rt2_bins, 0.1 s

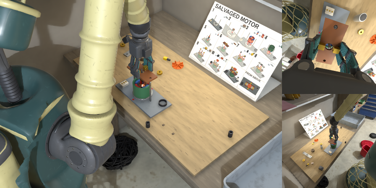R 562 -139 170, 0 -1 -100, 91 -41 0, 58. Base. Camera -371 -651 1068, 62 35 -70, 46 -89 -3

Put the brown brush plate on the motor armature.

0 128 129 124 128 128 128 146 128 128 128
